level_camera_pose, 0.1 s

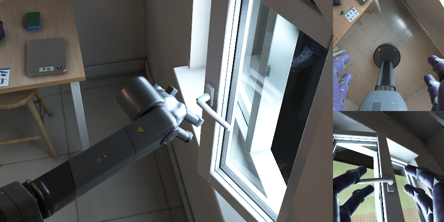R 32 1048 892, 32 79 52, -74 -13 65, 74, tips 22 -52 176, 22 41 176, -22 41 176, -22 -41 176. L -500 862 1182, 0 100 0, 85 0 -53, 151, tips 22 88 176, 22 -88 176, -22 -88 176, -22 88 176. Camera 2431, 0 76 65, 100 -1 0
R508762473532579552426487565074t500500500i500500500m500500500r500500500 L375715546500600500585500447151t500500500i500500500m500500500r500500500

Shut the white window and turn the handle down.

R511765473544569557428489569054t500512500i500488500m500488500r500512500
